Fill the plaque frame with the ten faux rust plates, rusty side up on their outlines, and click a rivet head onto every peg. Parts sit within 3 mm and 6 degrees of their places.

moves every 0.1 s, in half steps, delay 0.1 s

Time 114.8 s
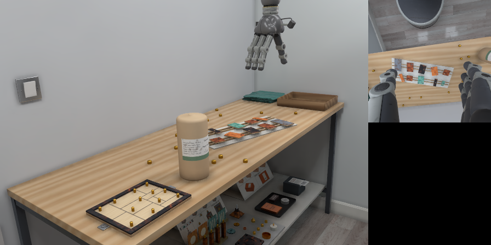C516 R578541596500600500423500437152t500408676i530590678m500590678r470590678e657436548

hold
Ri500503499r500503499
Ri500513494r500513494
Ri500520490r500520490
Ri500528482r500528482
Ri500522485r500522485
Ri500515489r500515489
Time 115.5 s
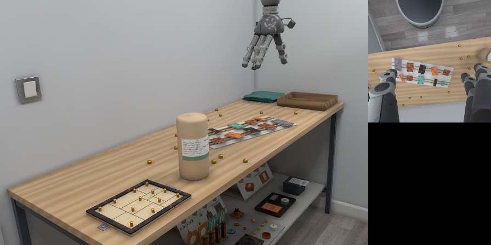C516 R578541596500600500423500437152t500407676i530614666m500590678r470614666e657436548

Ri500507494r500507494
hold
Rt500501500m500499500
R500502500t500509500m500491500
R500508500t500512500m500488500
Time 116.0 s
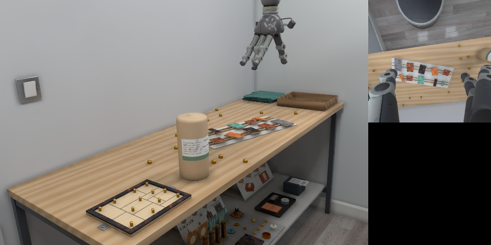C516 R578541596500600500423500437152t500408676i530620661m500589678r470620661e657436548

R500508500t500511500m500489500
Rt500509499m500490499
Rt500508499m500489499
Rt500507499m500489499
Rt500506500m500488500
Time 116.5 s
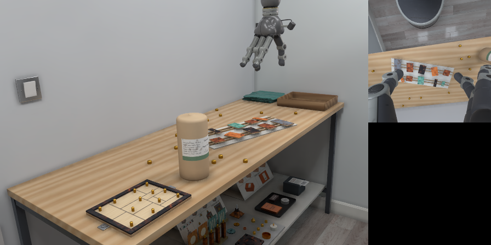C516 R578543596500600500423500437123t500424676i530620661m500570678r470620661e656436549

Rt500507500m500487500
R500504500t500508500m500487500
R500518500t500509500m500487500e500518500
R500534500t500509500m500488497e500536500
R500544500t500509500m500488492e500544500
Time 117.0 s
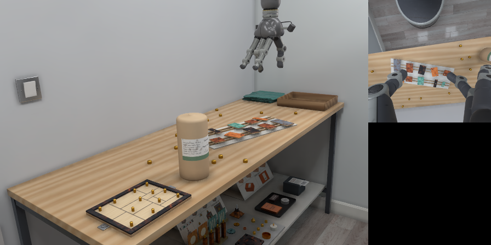C516 R578546596500600500423500437095t500434676i530620661m500552678r470620661e656438549

R500540500t500509500m500487487e500542500
R502532501t500510500m500487486e502536499
R500518500t500510500m500496493e502520499
Rt500510499m500497495
R500500500t500512492m500498497
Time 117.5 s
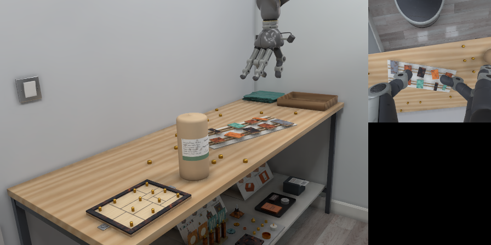C516 R578554596500600500423500437065t500446676i530620661m500534663r470620661e656448549

Rt500512488m500497498
Rt500512484
Rt500510491m500498500
Rt500504500i500503497m500493497r500503497
Rt500506502i500499500m500485494r500499500
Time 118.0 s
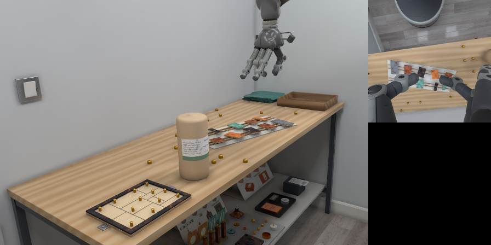C516 R578554596500600500423500437044t500465661i530620661m500531660r470620661e656448549

Rt500497500i500505496m500501500r500505496
Rt500500495 B500500503
Rt500499496m500508503 B500500514
Rt500501497m500504501 B500500530
R499500496i500503497m500502501r500503497 B500500545
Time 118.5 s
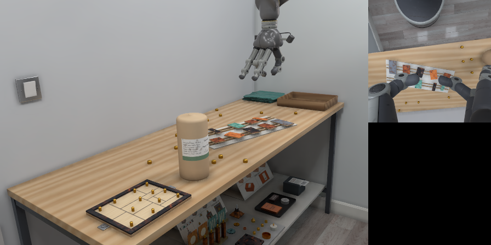C516 R575554593500600500424499434041t500465659i530622659m500530659r470622659e656448548

B500500556
R499498498 B500500564
Ri500504496r500504496 B500500568
Ri500504496r500504496 B500500568
B500500564
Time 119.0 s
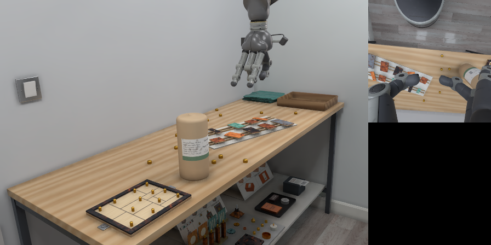C516 R559554562500600500441500419042t500466658i530622660m500531660r470622660e648447538

B500500555
Ri500503497r500503497 B500500542
B500500528
R501500502 B500500512
R501500504
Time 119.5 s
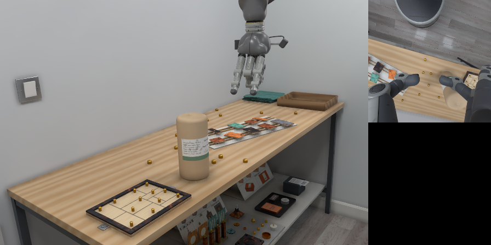C516 R552554538500600500456500410042t500466658i530621660m500531660r470621660e643447528

Ri500503497r500503497
hold
hold
Ri500503497r500503497
B506500503
B516500508
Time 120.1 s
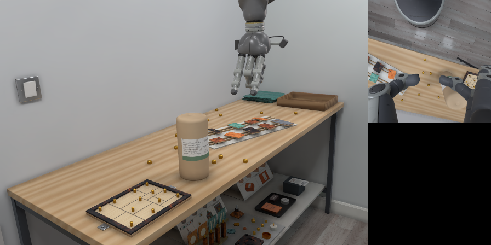C516 R552554539500600500456500410042t500466658i530620661m500531660r470620661e643447528

Ri500503497r500503497 B528500514
B540501519
Ri500506494r500506494 B549501523
Ri500507494r500507494 B556501525
B561502528
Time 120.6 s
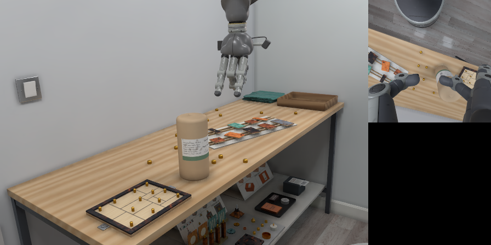C516 R535554537500600500461500408042t500466658i530618663m500531660r470618663e627447532

Ri500503497r500503497 B564502530
Ri500503497r500503497 B563502528
R500500500 B560502527
Ri500505496r500505496 B555501525
B548501521
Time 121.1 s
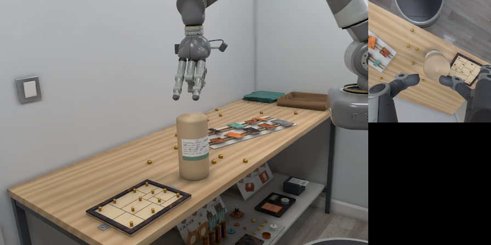C516 R501554533500600500471500404042t500466658i530621661m500531660r470621661e593448537

B538501518
R504498501i500501499r500501499 B527501513
B515500506
hold
hold
